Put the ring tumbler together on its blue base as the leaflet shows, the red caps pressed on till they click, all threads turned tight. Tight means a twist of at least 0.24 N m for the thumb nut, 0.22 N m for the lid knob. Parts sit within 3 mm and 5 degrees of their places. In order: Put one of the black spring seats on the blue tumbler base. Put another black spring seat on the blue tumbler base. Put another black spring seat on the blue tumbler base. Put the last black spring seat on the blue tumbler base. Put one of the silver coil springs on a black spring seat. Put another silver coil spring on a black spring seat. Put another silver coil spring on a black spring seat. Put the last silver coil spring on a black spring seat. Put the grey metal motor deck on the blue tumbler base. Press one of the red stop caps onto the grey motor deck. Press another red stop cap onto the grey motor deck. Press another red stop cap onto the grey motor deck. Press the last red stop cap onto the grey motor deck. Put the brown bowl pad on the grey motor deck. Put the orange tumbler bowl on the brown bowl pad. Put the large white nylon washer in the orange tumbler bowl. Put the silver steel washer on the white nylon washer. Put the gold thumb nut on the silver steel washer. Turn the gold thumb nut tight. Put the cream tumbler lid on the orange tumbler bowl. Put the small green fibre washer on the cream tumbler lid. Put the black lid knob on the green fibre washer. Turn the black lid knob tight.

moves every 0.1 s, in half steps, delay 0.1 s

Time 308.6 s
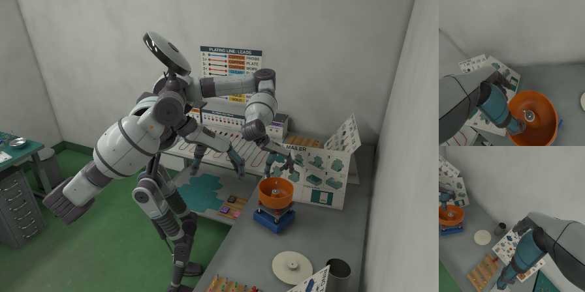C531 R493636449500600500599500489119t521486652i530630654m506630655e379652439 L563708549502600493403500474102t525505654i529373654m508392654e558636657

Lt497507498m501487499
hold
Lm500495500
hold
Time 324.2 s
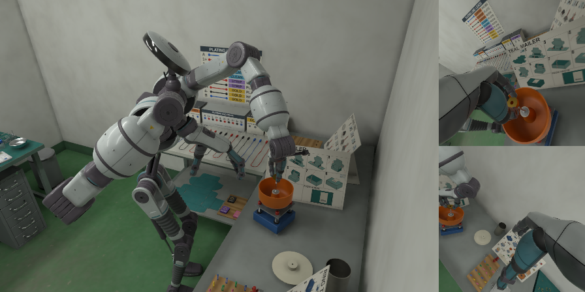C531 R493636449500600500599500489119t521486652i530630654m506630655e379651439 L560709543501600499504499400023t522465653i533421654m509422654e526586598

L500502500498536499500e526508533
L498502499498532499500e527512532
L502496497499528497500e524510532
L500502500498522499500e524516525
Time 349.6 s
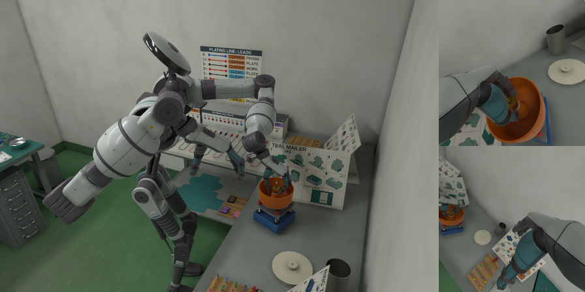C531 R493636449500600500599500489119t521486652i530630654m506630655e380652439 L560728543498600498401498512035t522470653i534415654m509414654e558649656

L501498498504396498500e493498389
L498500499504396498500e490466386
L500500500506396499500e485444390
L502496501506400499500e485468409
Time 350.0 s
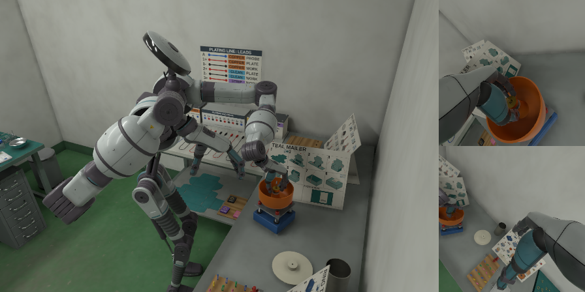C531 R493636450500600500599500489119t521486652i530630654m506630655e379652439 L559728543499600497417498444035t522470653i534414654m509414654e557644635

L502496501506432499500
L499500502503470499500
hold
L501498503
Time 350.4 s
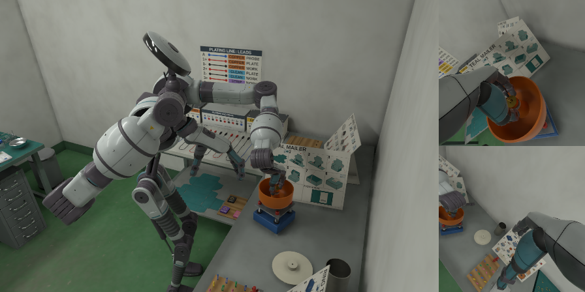C531 R493636449500600500599500489119t521486652i530630654m506630655e379652439 L559728543499600499445499417035t522470653i534414654m509414654e555644629

hold
hold
L501502498502502501500t500496500i500503500m500503500
L500502500500504500500t500495500i500504500m500505500e501514503
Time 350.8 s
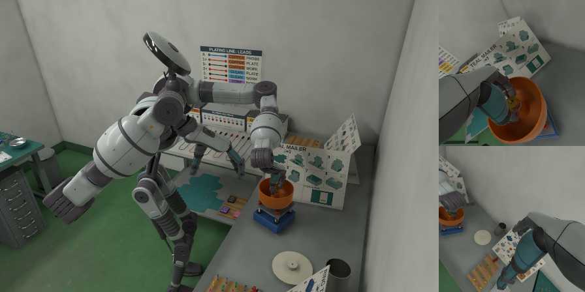C531 R493636449500600500599500489119t521486652i530630654m506630655e379652439 L559727543500600499445499416035t522469653i534414654m509414654e555644629

L500500500500506500500t500495500i500504500e501514506
L499500502500506500500t500495500i499500500m500505500
L500498500500508500500t500496499i499502499m500502499
L500500500500512500500t501485495i499508498m500506497
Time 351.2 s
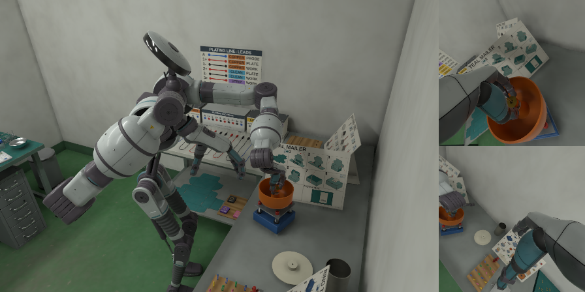C531 R493636450500600500599500489119t521486652i530630654m506630655e379652439 L560728543499600499442499419027t522465654i533417655m509419655e556646630

L500500500500522500500t502475491i499513496m499510495e503504514
L500498500498534499500t501480494i499511498m500509497
L502498501498566499500t501480494i499511497m500510497
L502498501498596499500t502479494i498512497e509450568
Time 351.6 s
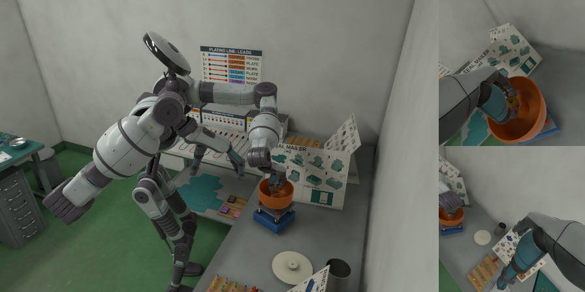C531 R493636449500600500599500489119t521486652i530630654m506630655e379652439 L560728543499600499427499431023t522462652i534418654m509420654e557644635

L502498501500614500500t503477493m500511496
L500498500498616499500t504476492i498512497e505450603
L500498500497616501500t504475492
L501498498497616501500t504477493e498466615
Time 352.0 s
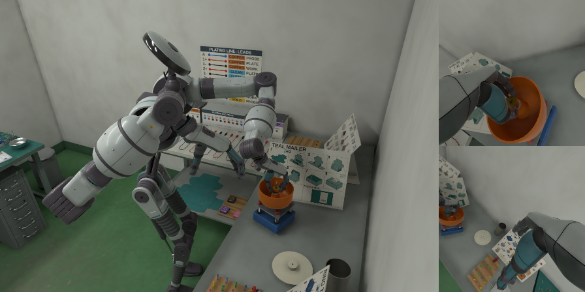C531 R493636450500600500599500489119t521486652i530630654m506630655e379651439 L560728544500600501400500503023t521463653i534419654m509420654e558634653

L501498498496614502500t504478493i498511497m499510496
L499498497496610502500t504480494i498510497m499509496e489468591
L499498497498594503500
L499498497498578503500t504481494i499509497m500508497
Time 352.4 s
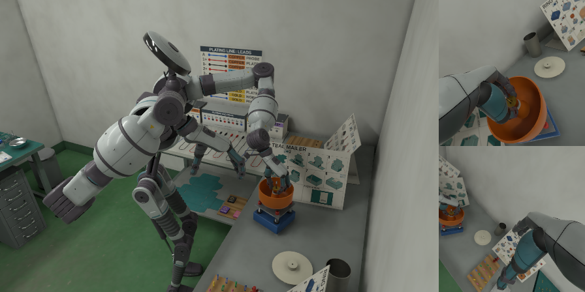C531 R493636450500600500599500489119t521486652i530630654m506630655e379652439 L560728544501600501432500573023t521463653i533419654m508420654e556627670

L498498496498568503500e490452508
L497498498498562503500t504480494
L497498498499552502500t504479494i498510498m500509497e489436476
L498498496499542502500t504478493
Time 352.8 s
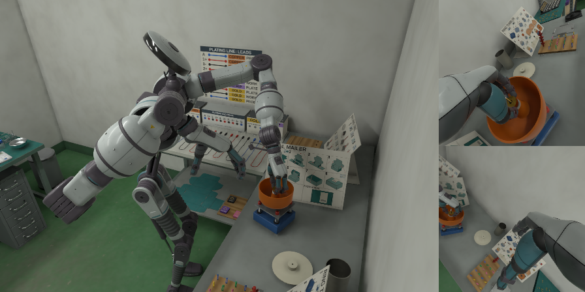C531 R493636450500600500599500489119t521486652i530630654m506630655e379651439 L561728544500600500473500596022t521463653i534419654m508421654e554616669

L498498496499538502500e503510499
L498498496499536502500t504479494i499509497m501508497e512566529
L497498498499538502500e515602543
L497496498501534503500t504481494i499508497m501506497e512602534
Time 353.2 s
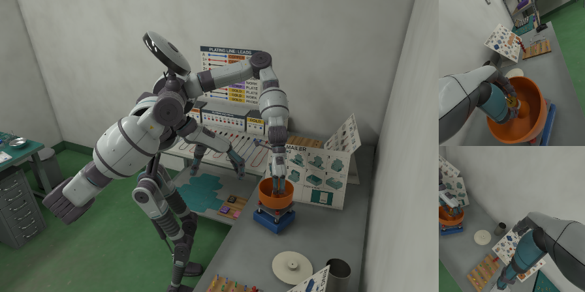C531 R493636449500600500599500489119t521486652i530630654m506630655e379652439 L561728543501600499499501600023t521464653i534420654m508421654e555625672

L495496497501522503500
hold
hold
Lt503478494i498509498m500508497
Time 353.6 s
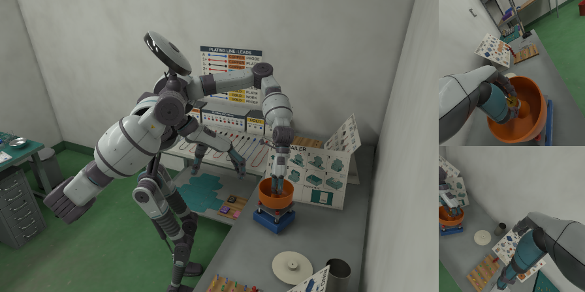C531 R493636450500600500599500489119t521486652i530630654m506630655e379652439 L561728543500600499513501599023t522464653i534420654m509421654e556633675

Lt502484496i499507499m500506498
L494498498501496503500t501495499i500502499m500502499
L492498497502490501500t500501500i500500499m500499500
L493498496502476501500i500499500
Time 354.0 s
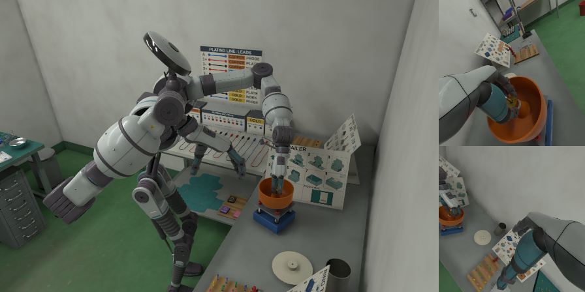C531 R493636450500600500599500489119t521486652i530630654m506630655e379652439 L561728543500600499511501599024t521464653i534419654m509420654e556632675

L494498498500466500500t501501500i500499500m500499500
L494500501500458500500i500498501m500499500e495460492
L494500501502454501500t501501500i500496500m500497500e499506509
L497502501502452501500i500498500m500497500e504554524
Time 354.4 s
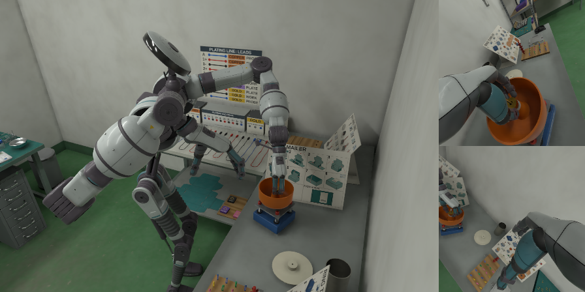C531 R493636449500600500599500489119t521486652i530630654m506630655e379652439 L560727543500600499488501599029t521467653i534418654m509419654e555626673

L502500501500452500500t502501499m500497499e505580529
L502504501500442500500e505584518
L502502501500430500500t500501500m500499500
L503498499499420497500i500499500
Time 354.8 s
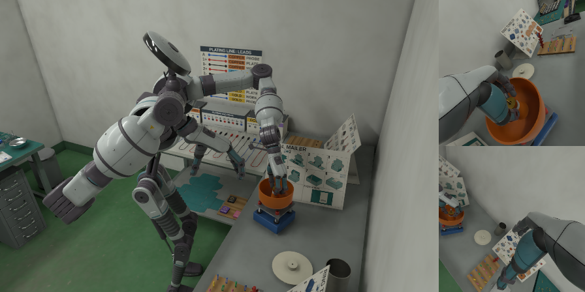C531 R493636450500600500599500489119t521486652i530630654m506630655e379652439 L560728543498600500453500588032t523469653i534416654m509415653e556640677

L499500497501410498500m500499501e509538449
L499500497501400498500
L499500497502396497500e509526404
L500502500502396497500
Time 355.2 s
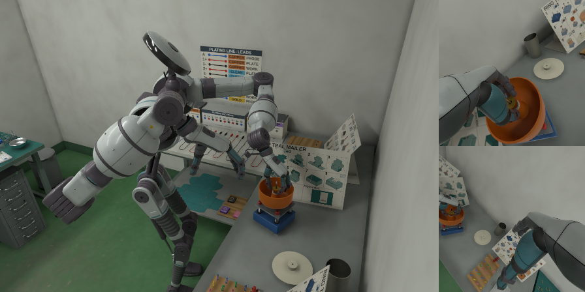C531 R493636450500600500599500489119t521486652i530630654m506630655e379652439 L560727543498600498410499543034t522469653i534415654m509415654e558648665

L501500498504396498500e501512387
L500502500503394499500e499514387
L498498499504396498500e494494387
L497502501506396499500e491456385
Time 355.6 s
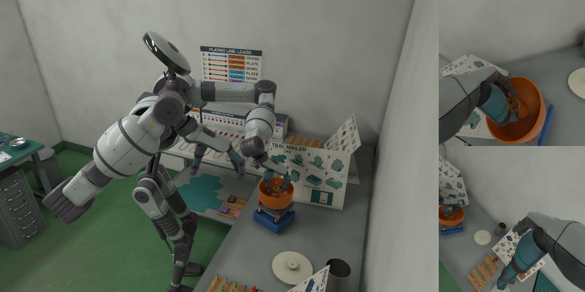C531 R493636450500600500599500489119t521486652i530630654m506630655e379651439 L560728543499600497402498482034t522469653i534415654m509415654e558651650

L503496499506396499500e485440390
L503496499506404499500e485478416
L500498500504440500500
hold
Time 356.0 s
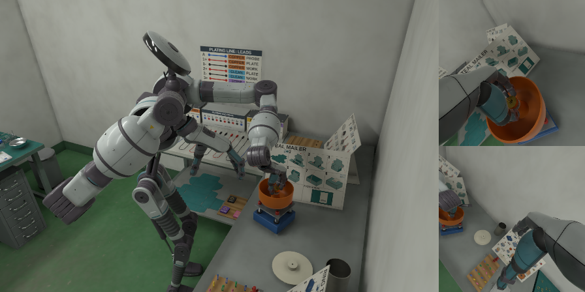C531 R493636449500600500599500489119t521486652i530630654m506630655e379651439 L560728543499600498442498419034t522469653i534415654m509415654e555646629

Li499500500
hold
L499500502501498498500
Li500499500
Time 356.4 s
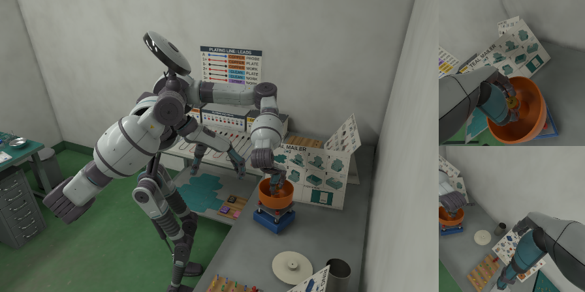C531 R493636450500600500599500489119t521486652i530630654m506630655e379652439 L560728543499600499445499417034t522469653i533415654m509415654e555646629

L500500500500500500500t500496500i500503500m500503500
L501500498500504500500t500495500m500504500e501514503
L500500500500506500500i500504500m500504500e501516506
L499502502500506500500t500496500i500499500m500504500
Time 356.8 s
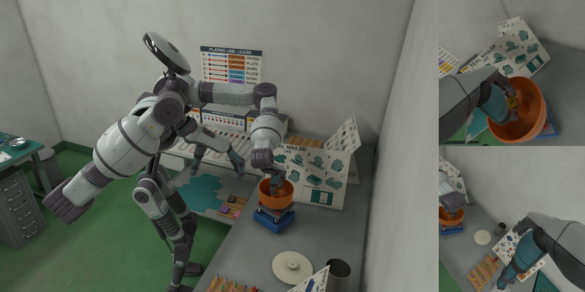C531 R493636449500600500599500489119t521486652i530630654m506630655e379652439 L560728543500600499444499417028t522466653i533416654m509417654e555648629

L500500500500508500500t499500500i500499500m501500500
L500500500500510500500t501487497i499506499m500505498e502510508
L500500500500518500500t502475492i499513497m499510496e503510514
L500500500500526500500t502481494i499510497m499509496
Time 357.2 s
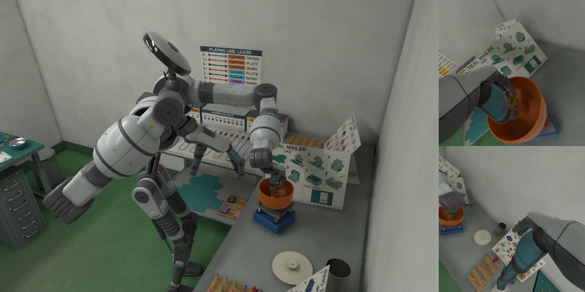C531 R493636449500600500599500489119t521486652i530630654m506630655e379652439 L559728543499600499439499421024t522463653i533417654m509420654e556649631

L502498501498552499500i499510497
L502500501498586499500t502482494i499511497m500508497e508452558
L500498500498608499500
L500498500500616500500t503478493i499512497m500509497e508444595
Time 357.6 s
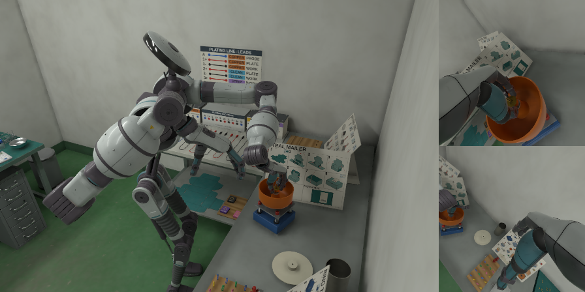C531 R493636449500600500599500489119t521486652i530630654m506630655e379651439 L560728543500600500410500456023t521462652i534417654m508421653e557641641

L503498499497618501500t504475491i498513496m500511495e505454608
L501498498497618501500t504473490i498514496m500512495
L501498498497614501500e494472613
L499498497496610502500t504474491
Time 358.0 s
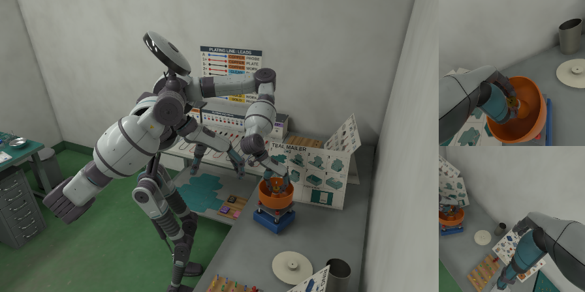C531 R493636450500600500599500489119t521486652i530630654m506630655e379652439 L560728544500600501407500536022t521462652i534418654m509421653e557633662

L499498497496600502500e488468573
L498498496498584503500
L498498496498570503500t505476492i498512497m499510496e490452515
L496498495498564503500
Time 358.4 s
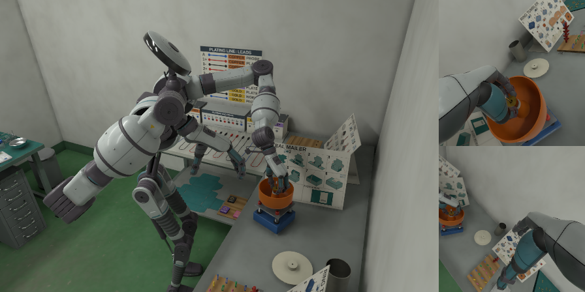C531 R493636450500600500599500489119t521486652i530630654m506630655e379652439 L560728544501600501449499586022t520462652i534418654m509421653e555625672

L496498495498556503500
L496498495499548502500
L496498495499542502500t504477493m500509497e500496493
L496498495499540502500e508548517
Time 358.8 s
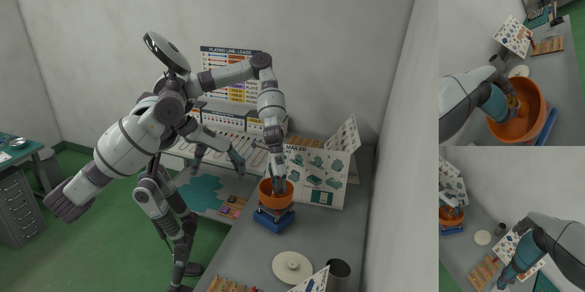C531 R493636450500600500599500489119t521486652i530630654m506630655e379651439 L561728544501600500484500599022t521462652i533418654m508421653e554618669

L496498495499540502500i499511497e513590532
L495498497501538503500t504477492i499510497m501507497e512604534
L495498497501524503500t504478493
hold
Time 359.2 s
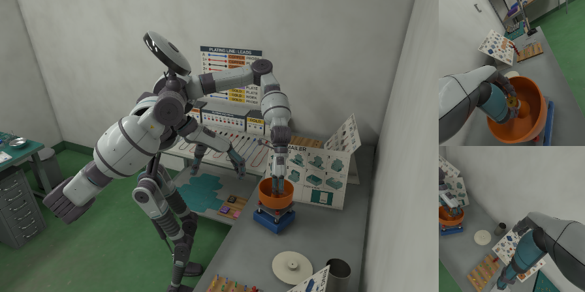C531 R493636450500600500599500489119t521486652i530630654m506630655e379652439 L561728544501600499511501599023t521463653i533418654m508422653e556634675

Li499510497m500507497
hold
Lt502483495i499507498m500505498
L492498497499496502500t501494499i500502500m500502500
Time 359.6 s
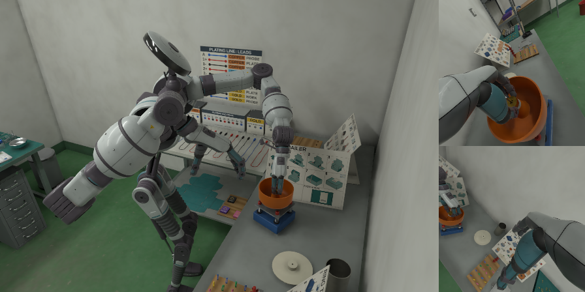C531 R493636449500600500599500489119t521486652i530630654m506630655e379652439 L561728543501600499512501599023t522463653i533418654m509422653e556634675

L492498497499490502500t500501500i500499500m500499500
L492500497502478501500
L492500497502468501500t501500500i500499500
L494500498502458501500t501500500i500498500m500499500e495466492
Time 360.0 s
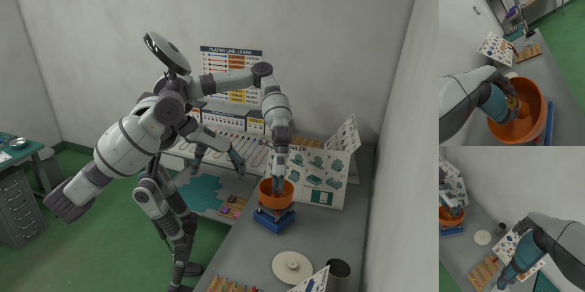C531 R493636450500600500599500489119t521486652i530630654m506630655e379652439 L561728543500600499502501600027t520467653i533418654m509420654e555628674

L496502500502454501500t502501500i500496500m500497500e500514512
L496502500500450500500t502500499i500498500m500496500e504560524
L499502502500448500500t502500499e505588529
L502500501500440500500t501500499i500502500m500499500
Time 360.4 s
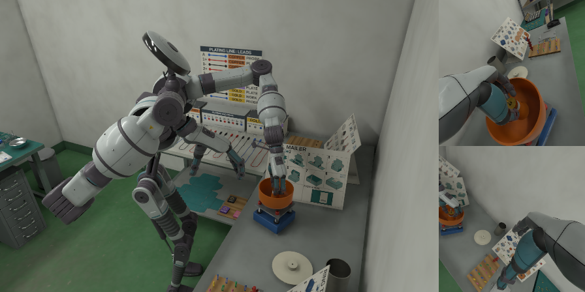C531 R493636449500600500599500489119t521486652i530630654m506630655e379652439 L560728543500600500471500596032t522468653i533415654m509417654e556636677

L503500499500428500500t500501500i500501500m500499500
L499500497501418498500m500499500
L498502499501408498500
L498500499501400498500e510534425
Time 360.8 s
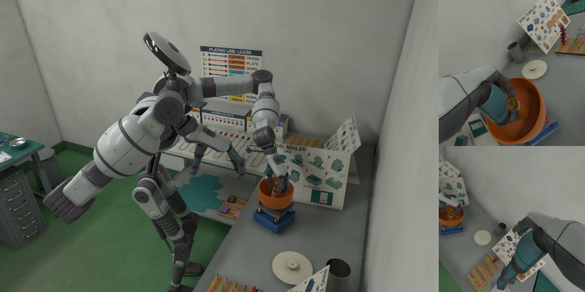C531 R493636450500600500599500489119t521486652i530630654m506630655e379652439 L560728543498600499429499570033t522469653i533416654m509415654e557647673

L501500498501396498500i500499500
L501500498502396497500t499501500e505526392
L498502499504396498500e502516385
L498500499504396498500e498510385
